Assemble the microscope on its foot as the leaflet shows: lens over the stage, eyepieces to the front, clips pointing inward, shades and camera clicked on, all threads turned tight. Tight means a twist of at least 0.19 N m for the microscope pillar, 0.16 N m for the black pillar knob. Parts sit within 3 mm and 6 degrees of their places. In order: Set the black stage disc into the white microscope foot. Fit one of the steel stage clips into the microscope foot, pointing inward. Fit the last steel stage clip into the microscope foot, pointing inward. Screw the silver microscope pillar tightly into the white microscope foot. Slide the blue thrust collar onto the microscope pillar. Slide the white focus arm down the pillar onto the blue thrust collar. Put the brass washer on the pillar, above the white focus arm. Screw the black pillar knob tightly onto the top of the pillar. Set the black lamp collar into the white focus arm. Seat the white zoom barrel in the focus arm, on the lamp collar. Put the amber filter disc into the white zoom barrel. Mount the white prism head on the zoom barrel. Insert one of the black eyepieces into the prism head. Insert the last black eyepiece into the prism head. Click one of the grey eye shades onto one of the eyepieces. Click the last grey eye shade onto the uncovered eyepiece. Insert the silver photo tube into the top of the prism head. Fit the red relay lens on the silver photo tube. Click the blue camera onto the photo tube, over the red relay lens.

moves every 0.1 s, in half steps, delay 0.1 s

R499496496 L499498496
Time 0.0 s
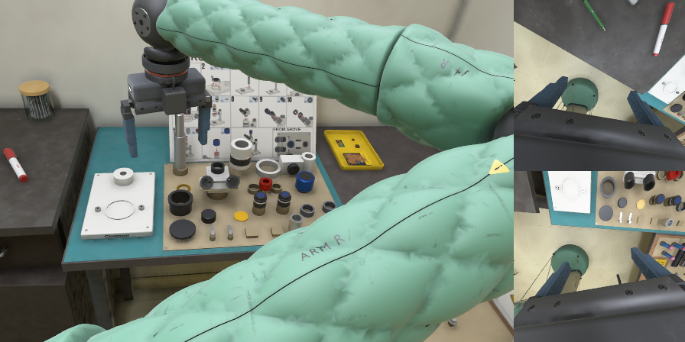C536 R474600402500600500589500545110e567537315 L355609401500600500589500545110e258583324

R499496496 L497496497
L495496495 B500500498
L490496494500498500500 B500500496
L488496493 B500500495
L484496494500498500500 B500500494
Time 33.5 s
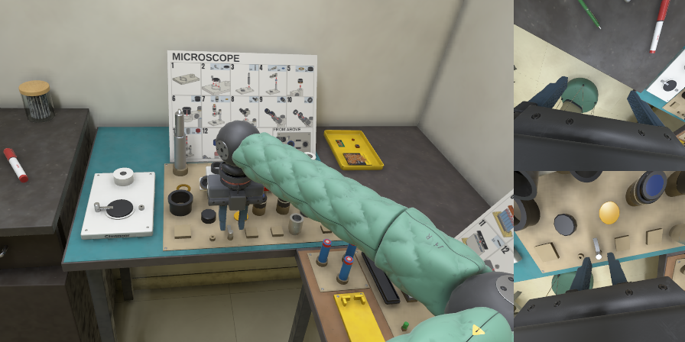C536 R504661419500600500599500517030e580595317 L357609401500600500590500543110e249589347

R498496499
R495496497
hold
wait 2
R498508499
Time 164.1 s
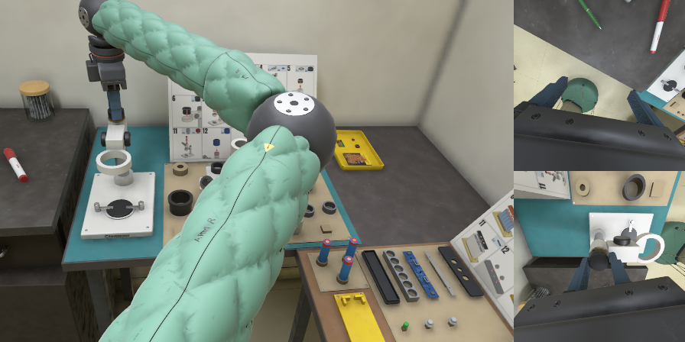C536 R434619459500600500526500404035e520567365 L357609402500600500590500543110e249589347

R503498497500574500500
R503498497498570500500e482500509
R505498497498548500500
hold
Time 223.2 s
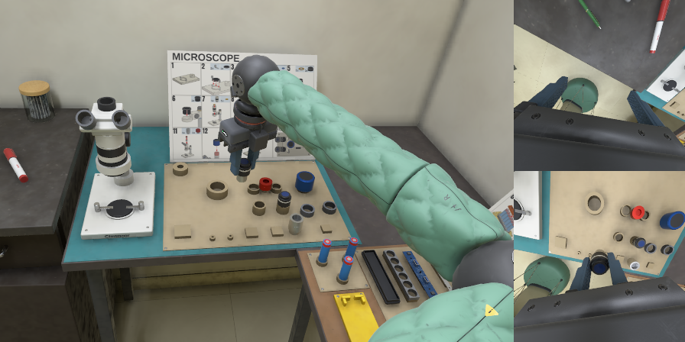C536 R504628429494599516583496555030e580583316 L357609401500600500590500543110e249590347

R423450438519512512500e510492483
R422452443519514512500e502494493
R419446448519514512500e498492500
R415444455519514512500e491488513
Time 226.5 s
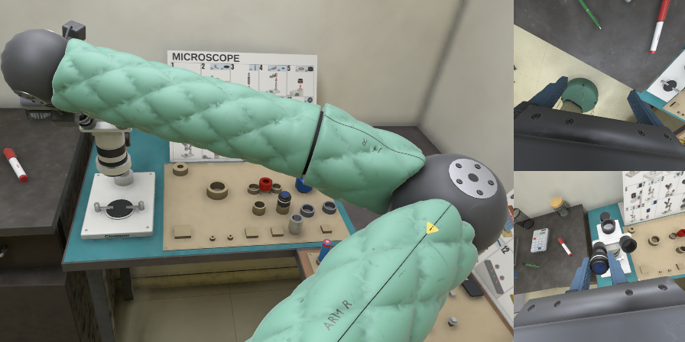C536 R435593413486569571599502517030e562569337 L357609402500600500590500543110e249589347

R500502502
R500500502
R500500502
R500502502
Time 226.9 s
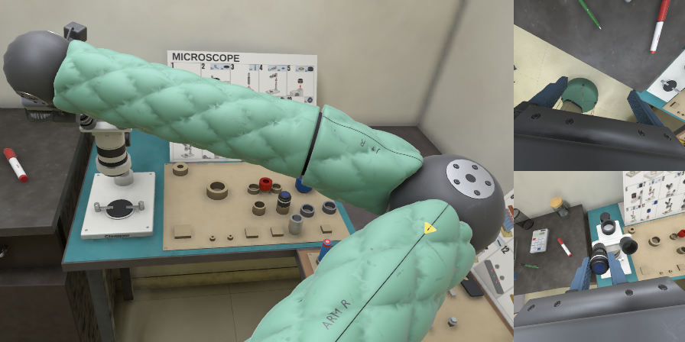C536 R435594414486569571599502517030e561570337 L357609402500600500590500543110e249589347

hold
hold
hold
hold
R499504504
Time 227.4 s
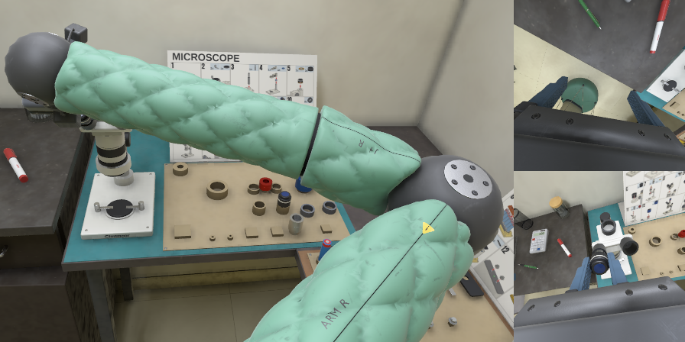C536 R435594414486569571599502517030e561570337 L357609402500600500590500543110e249589347

R497512513
R499512513
R500506508
R500500502
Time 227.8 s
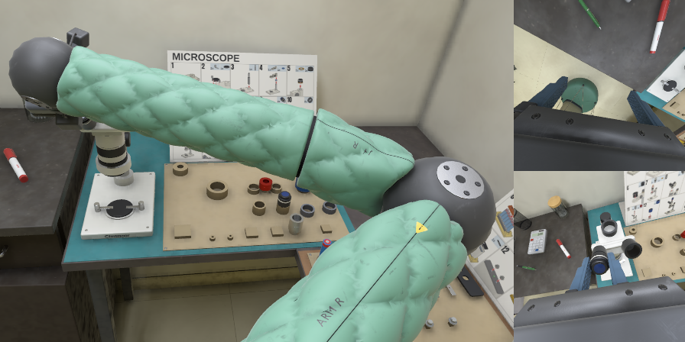C536 R434597417486569571599502517030e560572339 L357609402500600500590500543110e249589347

hold
hold
hold
R501498498500500500512
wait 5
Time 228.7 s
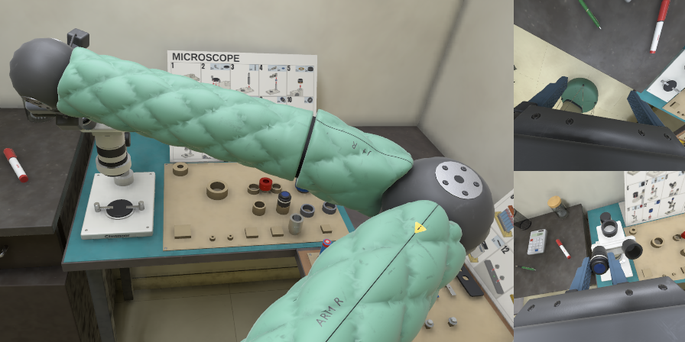C536 R434597417487569571599502517036e560572339 L357609402500600500590500543110e249589347

hold
hold
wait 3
R503488489
R505476478
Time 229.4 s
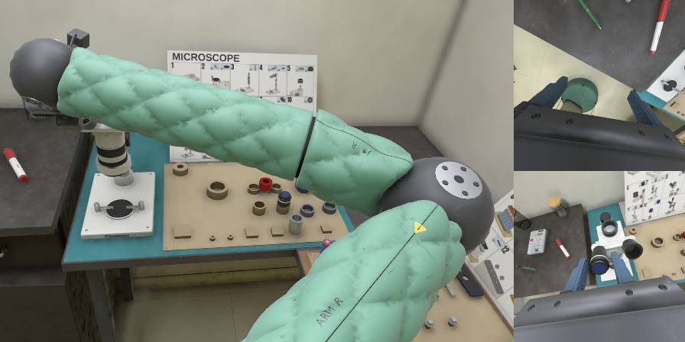C536 R434597417487569571599502517042e560572339 L357609402500600500590500543110e249589347

R510460458e511480485
R524450445498500500504
R552462450491500498500
R577486469485500497500
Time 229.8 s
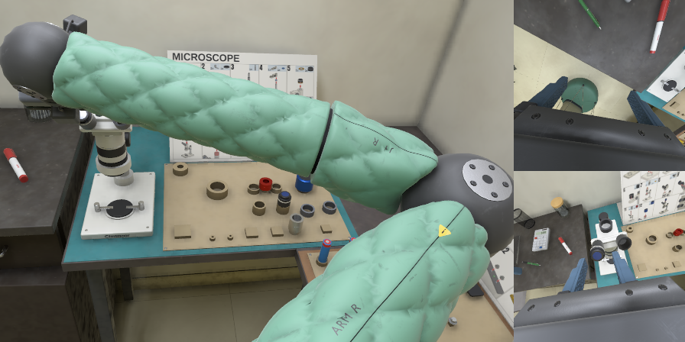C536 R440588407487571570599501517046e566567331 L357609401500600500590500543110e249589347

R587518501481500496500
R589544526479500497500e536530462
R583554535481500496500e528530471
R583554537481500496500e523530476
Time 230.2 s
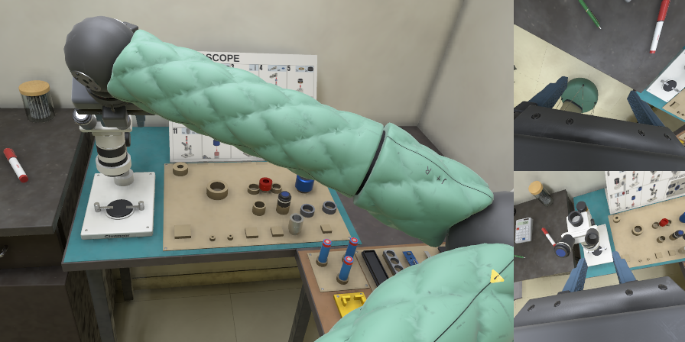C536 R459596411489581558599502517046e575572321 L357609402500600500590500543110e249589347

R580552534481500496500
R580554534482500494500
R581554536482500494500
R579552536481500496500
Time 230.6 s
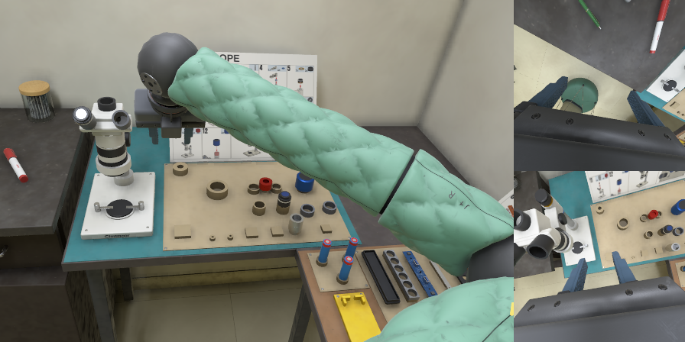C536 R477609419491589546598501517046e580578316 L357609401500600500590500543110e249589347

R581552536481500496500e505520497
R583554535481500496500e500516502
R581552536483502496500e498518507
R579552536482502494500e493520514
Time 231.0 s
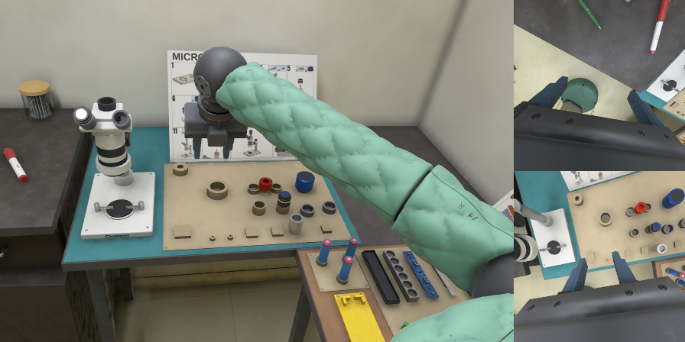C536 R495621427493594532599502517046e581582314 L357609402500600500590500543110e249589347

R581552536480500495500e489520521
R581552536480500495500e485516524
R579550536483500496500
R581552536483500496500
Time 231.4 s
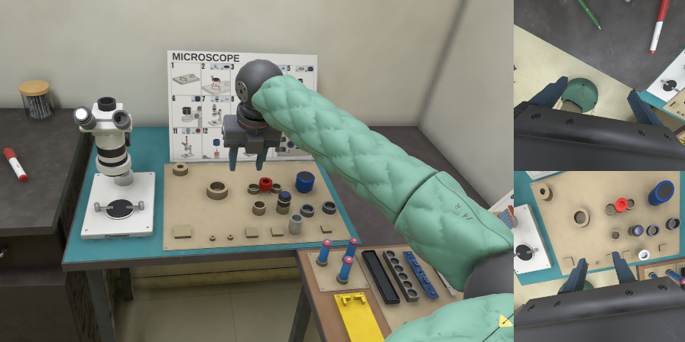C536 R511632435496598519599501517046e580584316 L358609401500600500590500543110e249589347

R581548536482500494500
R578552534482500494500
R569552530485500496500e470516544
R557554523487500497500e471516542
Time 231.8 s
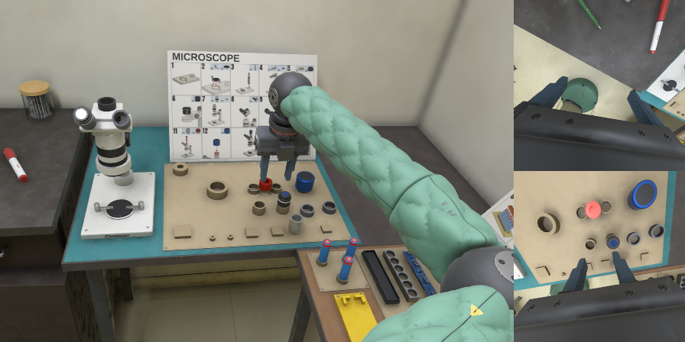C536 R531646444499600504599501517046e576589322 L358609402500600500590500543110e249589347

R532542513493502498500
R509528502
R500512498
R498500499
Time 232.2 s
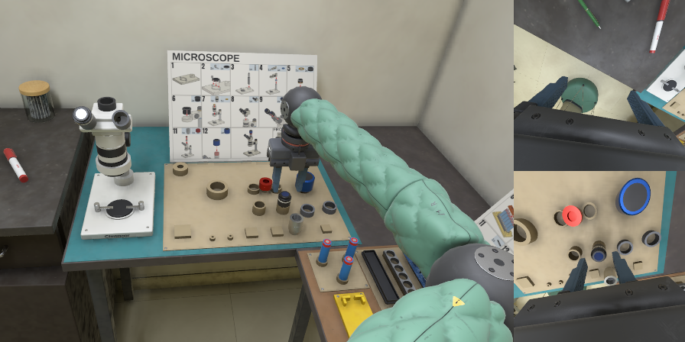C536 R535653446499600500599501516046e575591324 L358609401500600500590500543110e249589347

hold
hold
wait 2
R495494497
hold
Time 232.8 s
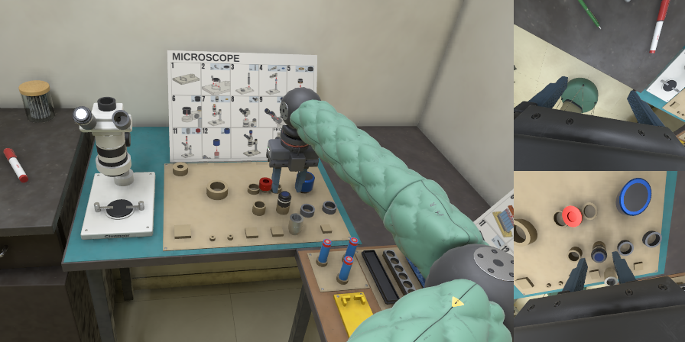C536 R535653446500600500599500516046e575591324 L358609402500600500590500543110e249589347

R498494499
hold
hold
R500504498
R500514498
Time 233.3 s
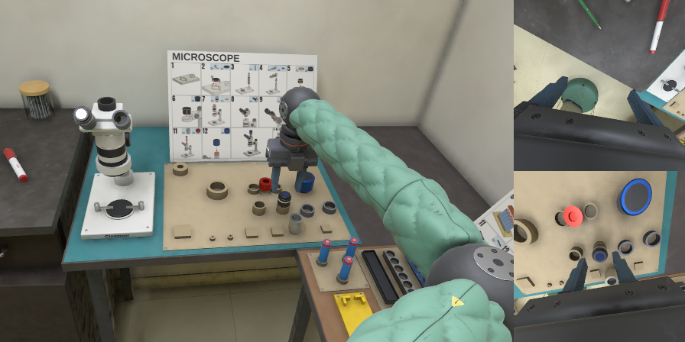C536 R534653446500600501599500516046e575591325 L358609402500600500590500543110e249589347

R500528498
R498536499
R497532497
R499520496
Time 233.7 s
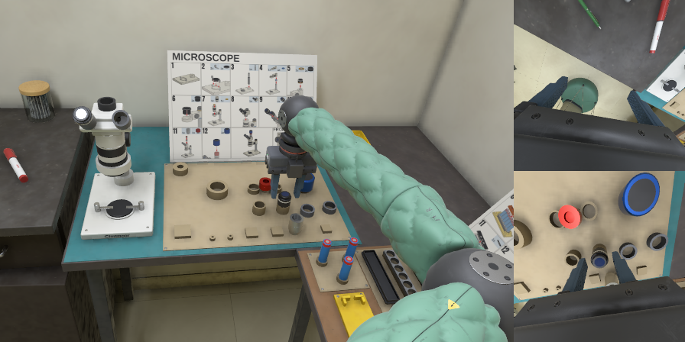C536 R534659446500600500599500516046e575594325 L358609402500600500590500543110e249589347

R500506498
hold
hold
R498496499500498500460
